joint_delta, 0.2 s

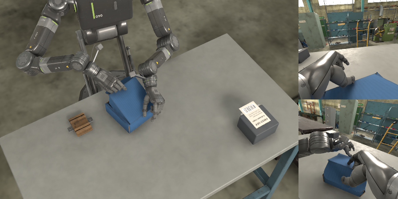R joints 62 43 -51 111 67 -57 41, 501 -58 140, -1 51 -86, 90 38 22, 28, tips 15 17 125, 15 76 125, 7 43 74, -10 40 66, -22 40 59. L joints 49 10 -40 86 0 -58 75, 671 21 84, 49 -45 -75, -86 -37 -35, 25, tips 16 -20 124, 15 -76 126, 6 -43 74, -10 -41 66, -21 -39 59. Torso joints 289. Base. Camera 1638 -290 1634, -55 18 -81, 33 95 -1

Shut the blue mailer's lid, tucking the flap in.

R454511505525430568499499t500500500i500500501m500500500r500500500l500500500 L499500499500500500500502t499503500i500500500m500500500r500500500l500500500 B500500500
